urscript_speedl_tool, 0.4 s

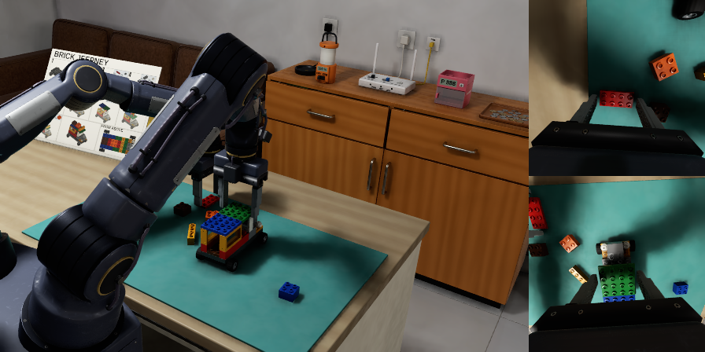R -29 609 1107, -1 100 -1, 87 0 -50, 71. L -116 690 1309, 0 100 0, -54 0 -84, 71. Base. Camera 719, 2 43 90, 100 -5 0

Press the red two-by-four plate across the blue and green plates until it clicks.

speedl(in_tool([0.001, 0.000, 0.001, 0.00, 0.00, 0.00]), a=5) # right
rq_move(91) # right
speedl(in_tool([0.000, -0.001, 0.004, -0.01, 0.00, 0.00]), a=5) # left
rq_move(184) # left
set_base([0.000, 0.000, 0.000])
